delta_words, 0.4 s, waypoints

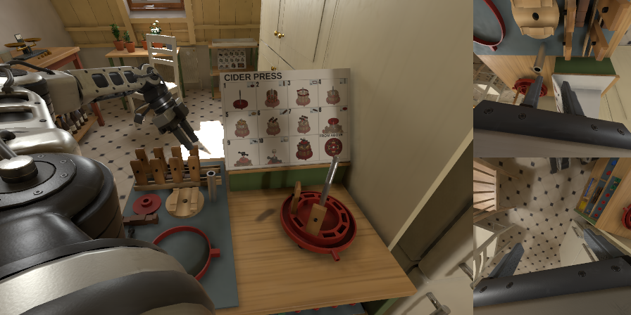R 433 110 -105, 0 100 0, -62 0 78, 110. L -134 365 567, 49 87 -9, 17 0 98, 34. Base. Head 52 37. Camera 568, 0 60 80, 100 0 0

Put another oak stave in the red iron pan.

L left 24 down 16 away 21 ccw 17 tipright 5 B500500500
